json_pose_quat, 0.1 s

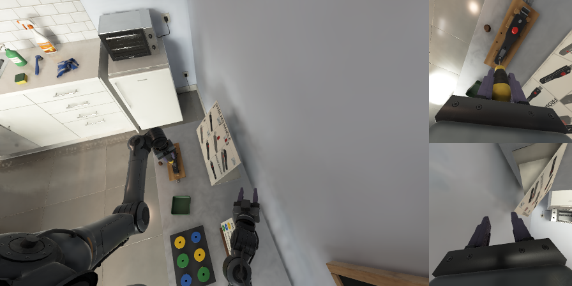R 437 -13 299, 87 19 -45, -34 89 -29, 46. L 436 424 191, 1 -1 -100, 89 -46 2, 30. Base. Camera 218 32 1013, 44 24 -87, 48 -88 0
{"right": {"position": [0.437, -0.013, 0.299], "rotation": [0.521, -0.228, 0.822, -0.030], "gripper": 0.046}, "left": {"position": [0.436, 0.424, 0.191], "rotation": [0.009, 0.855, 0.519, 0.002], "gripper": 0.030}, "base": [0.000, 0.000, 0.000]}

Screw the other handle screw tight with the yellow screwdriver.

{"right": {"position": [0.437, -0.014, 0.299]}, "left": {"position": [0.435, 0.424, 0.188], "rotation": [0.009, 0.859, 0.512, 0.006], "gripper": 0.000}}
